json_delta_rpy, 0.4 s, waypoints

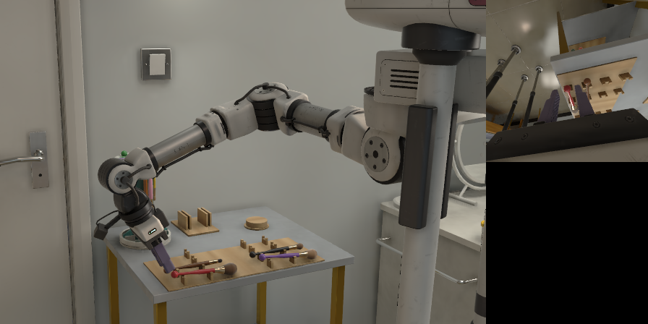R 688 155 860, -15 -40 -90, 94 -35 0, 30. Camera -276 965 1377, 66 -72 -23, -74 -68 1

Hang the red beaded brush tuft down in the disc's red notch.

{"arm": {"position": {"x": -5.3, "y": -11.1, "z": -24.6}, "rotation": {"roll": 0.9, "pitch": -0.3, "yaw": 0.0}}}
